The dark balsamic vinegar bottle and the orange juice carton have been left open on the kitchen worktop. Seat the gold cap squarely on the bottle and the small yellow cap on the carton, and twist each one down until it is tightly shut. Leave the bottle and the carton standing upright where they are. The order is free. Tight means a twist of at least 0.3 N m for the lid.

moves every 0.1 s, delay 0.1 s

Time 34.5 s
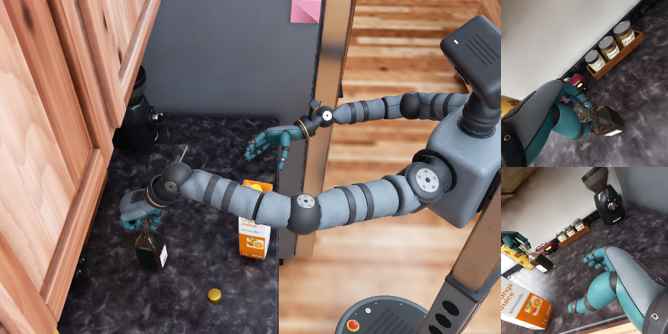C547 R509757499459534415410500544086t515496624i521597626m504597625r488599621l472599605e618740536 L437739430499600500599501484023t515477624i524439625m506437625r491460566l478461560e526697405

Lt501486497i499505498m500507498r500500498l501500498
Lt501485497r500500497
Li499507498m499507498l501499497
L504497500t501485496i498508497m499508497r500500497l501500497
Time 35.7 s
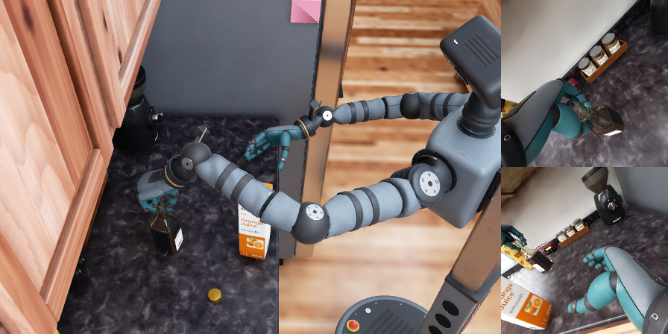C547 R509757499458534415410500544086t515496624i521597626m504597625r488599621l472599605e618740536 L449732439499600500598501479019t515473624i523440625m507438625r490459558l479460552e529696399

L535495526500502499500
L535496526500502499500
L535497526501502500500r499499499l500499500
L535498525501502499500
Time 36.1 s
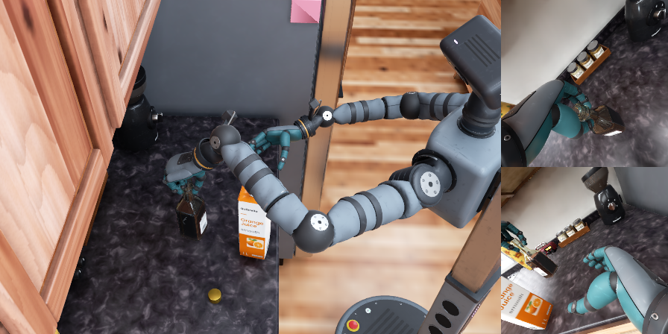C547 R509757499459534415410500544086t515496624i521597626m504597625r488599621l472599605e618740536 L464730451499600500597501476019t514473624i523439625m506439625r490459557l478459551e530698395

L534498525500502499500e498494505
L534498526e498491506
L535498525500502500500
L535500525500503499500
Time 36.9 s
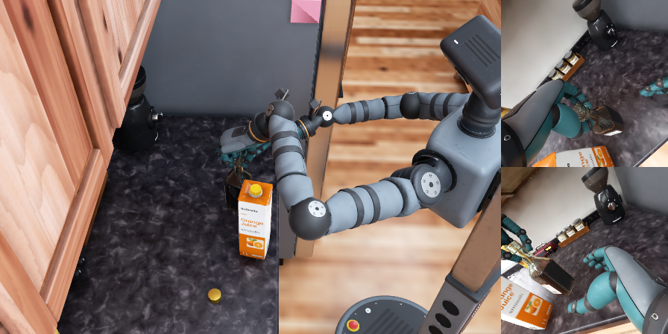C547 R509757499459534415410500544086t515496624i521597626m504597625r488599621l472599605e618740536 L491732473499600500596501471019t514473624i523439625m506439625r490458556l478458551e529694399

L522506514500503499500e497493510
R500499496 L516508510500502500500t503480494r500499499e498494507
R498499491 L509509505500502500500
R495498485501500500500 L505508502500502500500
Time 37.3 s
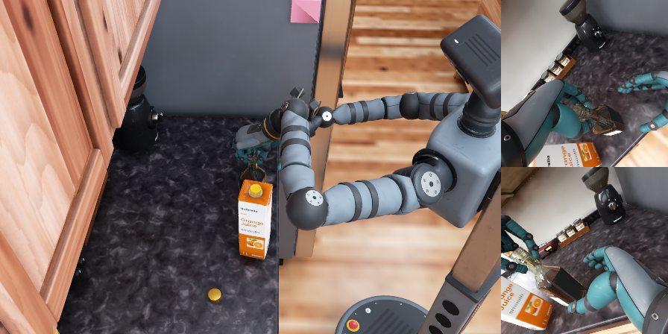C547 R508757498459533415410500544086t515496624i521597626m504597625r488599621l472599605e617740536 L501736480500600500594500467019t514473624i523440625m506439625r490457556l478458551e527692403

R492498479 L502505500
R491498476500500500500 L501503499
R491499475e483490489 L502502499
R492499478e484488490
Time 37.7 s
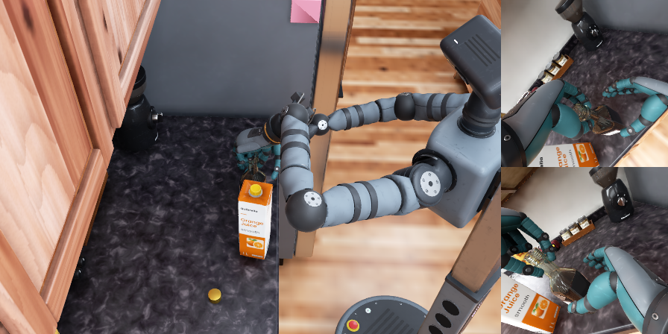C547 R504757488459534415410500544086t515496624i521597626m504597625r488599621l472599605e612738532 L501739480500600500594500466019t515473624i523440625m506439625r490457556l478458551e527693403

R494498483e487493489
R497499489
hold
R503499498 L502499500
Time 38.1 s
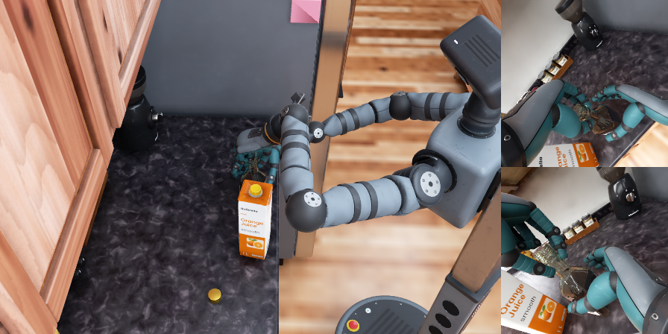C547 R500757482459534415410500544086t515496624i521597626m504597625r488599621l472599605e607734529 L501739480500600500594500465019t515473624i523440625m506439625r490457556l478458551e527693403

hold
hold
Rt500506500i500496500m500495500r500494500l500496502 L502501500t501489498i499505499m500506498
Lt500499500i500501500m500501500
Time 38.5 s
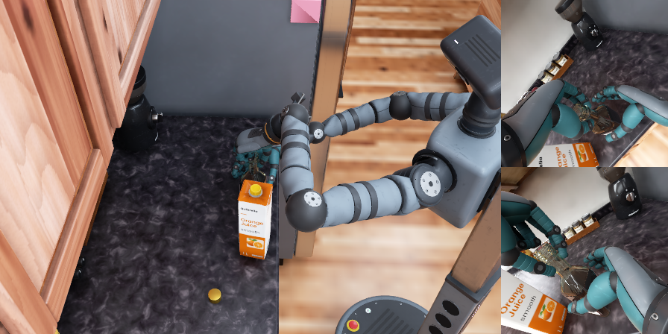C547 R501757482459534415410500544086t515496624i521597626m504597625r488598621l472599605e607734529 L501739480500600500594500465019t515473624i523440625m506439625r490457556l478458551e527693403

Ri500496500m500495500r500494500l500496502 L502500500t500501500i500499500m500499500
Rt500505500i500496500m500495500r500494500l500496502 Lt500501500i500498500m500498500
Rt500506500i500496500m500495500r500494500l500496502 Lt500501500i500497500m500498500
Rt500501500i500496500m500495500r500494500l501496501 Lt500502500i500497500m500497500
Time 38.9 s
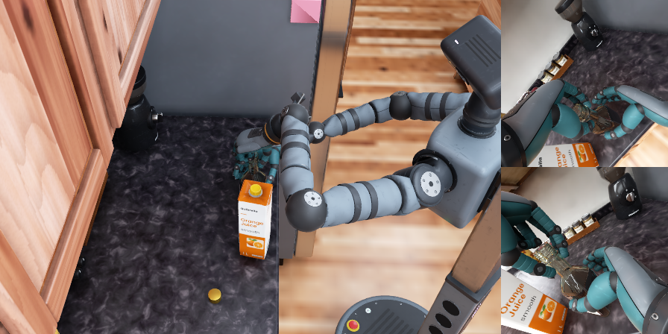C547 R501757482459534415410500544073t515503624i521592626m504590625r488590621l472593608e607734529 L501739480500600500594500465023t514476624i523438625m506437625r490457556l478458551e527693403

Ri500496500m500495500r500495500l501496501 Lt501507500i500490500m500489500r500501504l501502502
R502498500i500496500m500495500r500495500l500496500 Lt501510500i500487500m500484500l500501503
Ri500496500m500495500r500495500l499499499 Lt501507500m500489500r500502507l501502506
Ri500496500m500495500r500495500l499501499 Lt500503500l500501504
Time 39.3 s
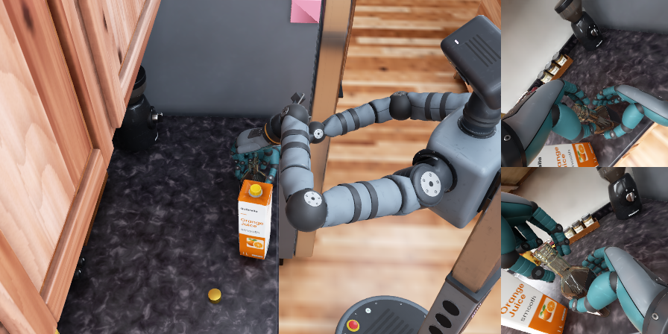C547 R500757482459534416410500544068t515502624i521587626m504584625r488584621l473584611e607734529 L501739480500600500594500465042t515483624i523427625m506424625r490458559l478459553e527693403

Ri500496500m500495500r500495500l499502498 Lm501500500r500500504
Ri500496500m500495500r500495500 Li500499500r500500502l500500502
Ri500495500m500495500r500495500 Lr500500502
Ri500495500m500495500r500495500l500498499
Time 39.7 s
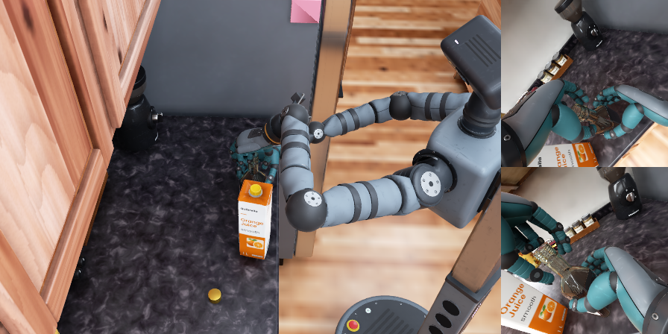C547 R500757482459534415410500544063t515502624i521582626m504578625r488577621l473584609e607734529 L501739480500600500594500465046t515484624i523423625m507422625r490459564l478460557e527693403

Ri500495500m500495500r500495500l500494500 Lr500500502l501500501
Ri500495500m500500499r500501500l500494500 Lr500501501
Ri500495500m500501500l500494500
Ri500494500l500494500 Ll500501501
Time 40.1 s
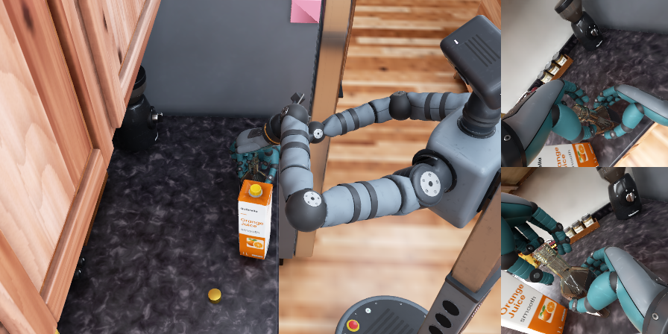C547 R500757482459534416410500544060t515501624i521576626m504576626r488575622l473580609e607734529 L501739480500600500594500465046t515484624i523423625m507422625r490459566l479460559e527693403

Rt500509501i500496500m500497500r500499500l500494500
Rt501524499i500489497m500493498r500498500 Ll500500501
Rt502538495i500482495m500490497r500496500
Rt503541494i500480495m500489497r500495499
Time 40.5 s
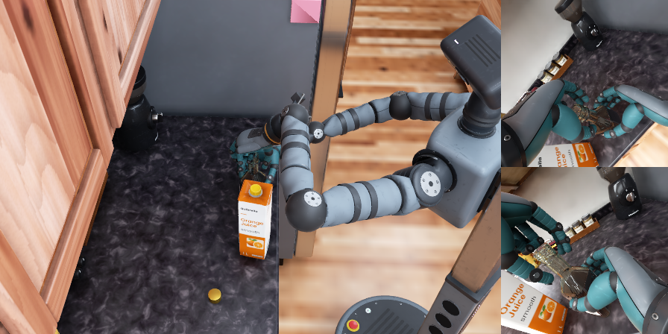C547 R500757482459534416410500544057t515503624i521575626m504576625r488576621l472573609e607734529 L501739480500600500594500465046t515484624i523423625m507422625r490460566l479461560e527693403

Rt503541493i500479495m500488497l500498500
Ri499478495r500495499
Rt502540493 L502497500
L502493500
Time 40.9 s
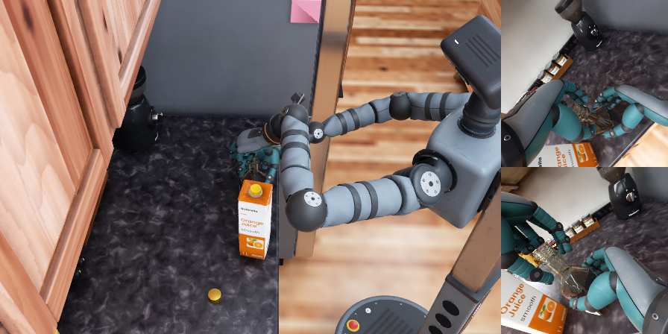C547 R500757482459534416410500544055t515505625i521575625m504575625r487575621l472571609e607734529 L501739480500600500594500465046t515484624i523423625m507422625r490460566l479461560e527693403

L502486500
L502479499
L502476499
L502476500
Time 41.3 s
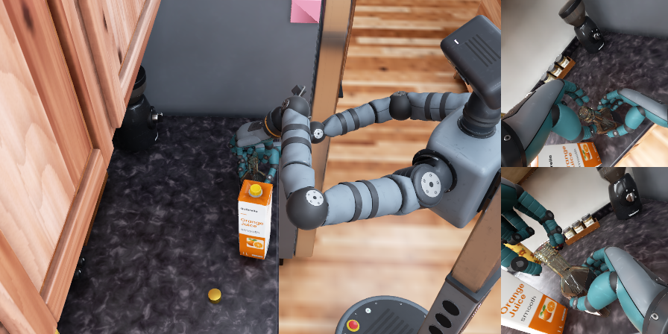C547 R500757482459534415410500544055t515505625i520575626m503575625r487575621l472571609e607734529 L501734480500600500594500466046t515484624i523423625m507422625r490460566l479461560e527691403

L502480500
L501487500
L501493500
hold
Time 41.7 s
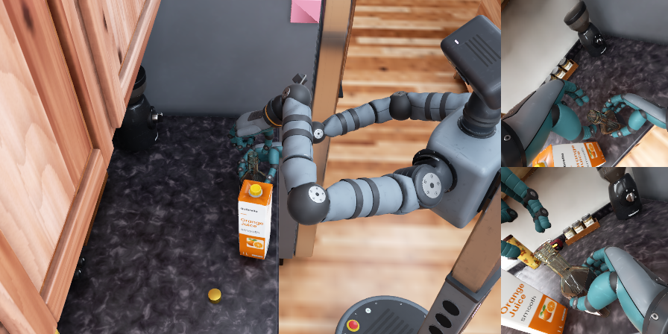C547 R500757482459534416410499544055t515505625i520575626m503575625r487575621l472571609e607734529 L501725480500600500594500465046t515484624i523423625m507422625r490460566l479461560e528689404

hold
hold
hold
L502500500
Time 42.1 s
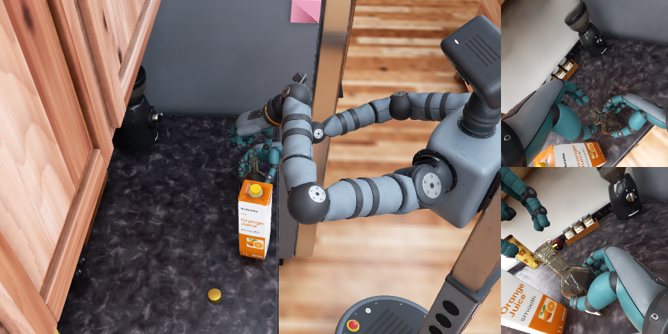C547 R500757482459534416410500544055t515505625i520575626m503575625r487575621l472571609e607734529 L501725480500600500594500466046t515484624i523423625m507422625r490460566l479461560e528689404

L501501500
hold
hold
hold
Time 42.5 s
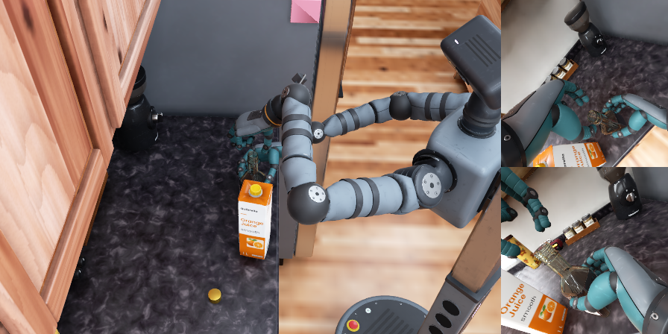C547 R500757482459534416410500544055t515505625i520575626m503575625r487575621l472571609e607734529 L501725480500600500594500465046t515484624i523423625m507422625r490460566l479461560e528689404

L501487497500501500500
L499475493500502500500
L495472483501502500500e505498489
L491476471500502500500e507504482
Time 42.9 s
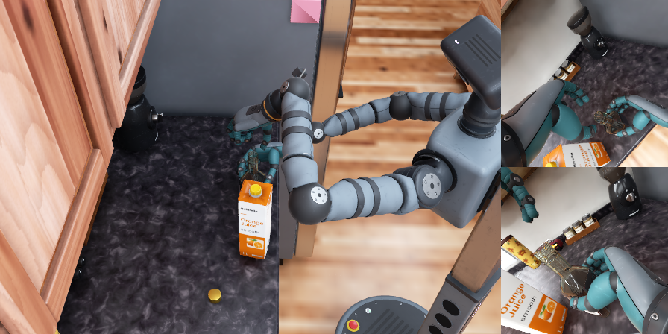C547 R500757482459534415410500544055t515505625i520575626m503575625r487575621l472571609e607734529 L500718477500600500593500464046t515484624i523423625m507422625r490460566l479461560e528688404

L488482460500502500500
L487489454500502500500
Rt501540493m501488497 L486495452500502501500
L486499452499502501500
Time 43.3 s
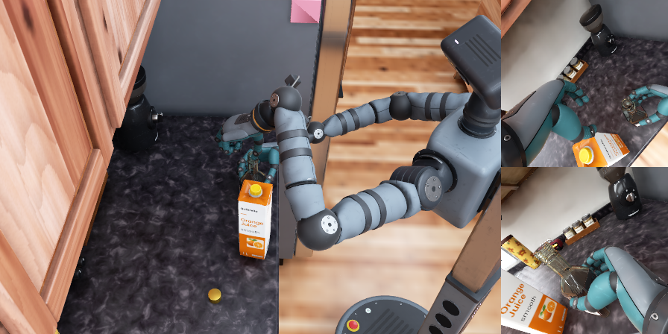C547 R500757482459534416410499544055t515505625i520575626m503575625r487575621l472571609e607734529 L493712459500600501592500461046t515484624i523423625m507422625r490460566l479461560e532694394

L486503452499503500500
L487506451499503500500
L488511452499504500500
L488515454500505500500
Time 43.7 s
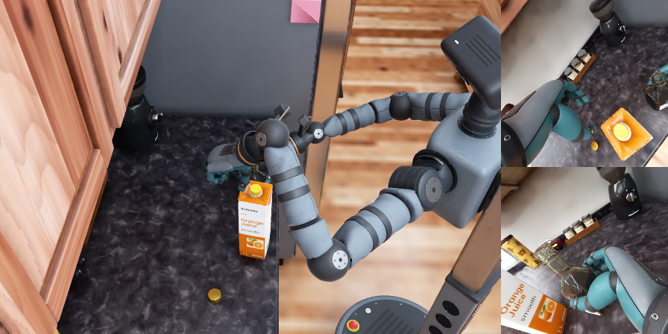C547 R501757482459534416410500544055t515505625i520575626m504575625r487575621l472571609e607734529 L487714437500600500590500457046t515484624i523423625m507422625r490460566l479461560e537706385

L489521456500505500500
L490526459499505501500
L492533464499505501500
L493539470500505500500e515522493
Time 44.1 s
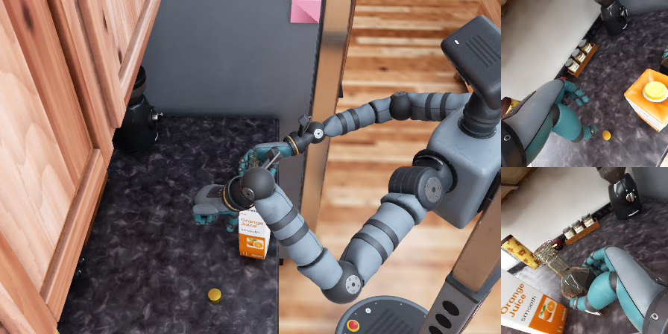C547 R501757482459534416410500544055t515505625i520575626m504575625r487575621l472571609e607734529 L481725418500600500586500450046t515484624i523423625m507422625r490460566l479461560e544717379

L495544477500505500500e515523495
L497546484499505501500e516521496
L499548489499504501500e516519497
L500549492500503500500e514517498
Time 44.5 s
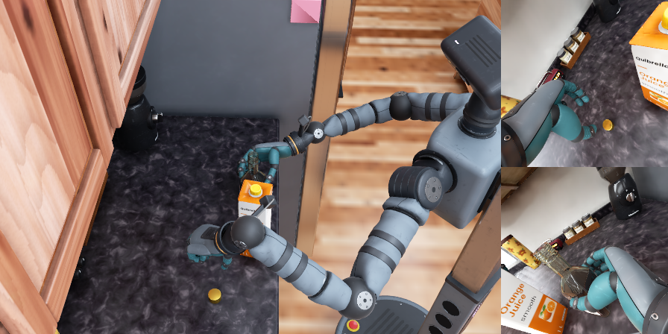C547 R501757482459534416410500544055t515505625i520575626m504575625r487575621l472571609e607734529 L478745409500600500582500443046t515484624i523423625m507422625r490460566l479461560e551727377

L501545495500502500500e512515499
L501538498e509512500
L502529499500501501500e506509501
L502521499e503506502
